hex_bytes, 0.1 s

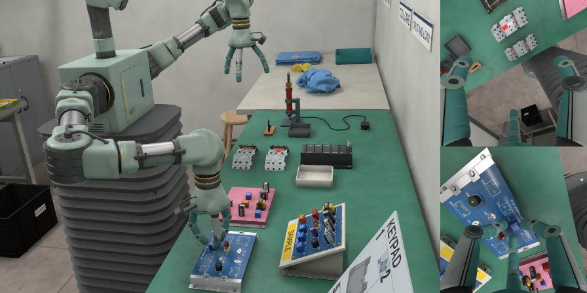R -64 592 891, 0 100 0, -26 0 96, 25, tips 0 -20 147, 18 11 146, -18 10 147. L 56 327 1494, 0 100 0, -26 0 -97, 142, tips 0 82 147, 71 -41 147, -71 -41 147. Base. Camera 637, -3 37 93, 100 8 0

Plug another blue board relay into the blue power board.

7A78367B98007FF71AD29800800800800800800800800800800800800800800800000800800800800800800800800800800800800
